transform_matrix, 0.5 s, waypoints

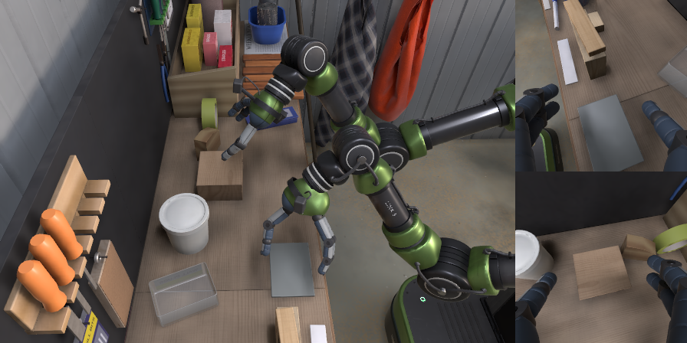R 793 -184 182, 63 -17 -76, -16 -98 9, 109, tips 0 -63 146, 12 62 147, -12 63 147. L 671 92 105, 20 64 -74, 92 -39 -9, 100, tips 0 59 145, 12 -58 147, -12 -58 147. Camera 747 500 779, -1 -69 -73, -100 2 -1
right matrix: 0.759 -0.157 0.632 0.793 -0.061 -0.983 -0.171 -0.184 0.648 0.092 -0.756 0.182; gripper: 0.109; thumb: 0.000 -0.063 0.146; index: 0.012 0.062 0.147; middle: -0.012 0.063 0.147
left matrix: 0.350 0.916 0.197 0.671 0.664 -0.391 0.638 0.092 0.661 -0.093 -0.745 0.105; gripper: 0.100; thumb: 0.000 0.059 0.145; index: 0.012 -0.058 0.147; middle: -0.012 -0.058 0.147

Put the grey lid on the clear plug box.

right matrix: 0.708 -0.178 0.683 0.744 -0.071 -0.981 -0.182 -0.293 0.702 0.080 -0.707 0.182; thumb: 0.000 -0.064 0.146; index: 0.012 0.063 0.147
left matrix: 0.201 0.978 0.057 0.670 0.721 -0.188 0.667 0.059 0.663 -0.093 -0.743 0.052
